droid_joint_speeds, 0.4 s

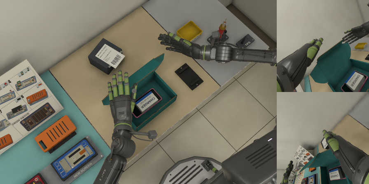R joints 80 66 -89 108 58 -6 130, 564 -156 231, 25 97 -2, 92 -24 -31, 30, tips 55 104 74, 26 144 97, 4 154 102, -17 145 97, -39 123 85. L joints 71 56 -67 125 36 -39 60, 514 78 234, 45 -46 -77, -70 35 -62, 30, tips 55 -104 75, 27 -144 96, 5 -153 102, -18 -145 97, -40 -120 89. Torso joints 335. Base. Camera 158 294 1360, 29 -21 -93, -63 -78 -2

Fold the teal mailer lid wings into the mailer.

[0.18, -0.09, -0.15, -0.13, 0.27, 0.03, 0.03, 0.69, 0.000, 0.000, 0.000, 0.000, 0.000, 0.000, 0.000, 0.000, 0.000, 0.000, 0.000, 0.000, 0.000, 0.000, 0.000, -0.04, 0.13, 0.14, -0.16, 0.45, 0.19, 0.25, 0.69, 0.000, 0.000, 0.000, 0.000, 0.000, 0.000, 0.000, 0.000, 0.000, 0.000, 0.000, 0.000, 0.000, 0.000, 0.000, 0.000, 0.000, 0.000, 0.000]
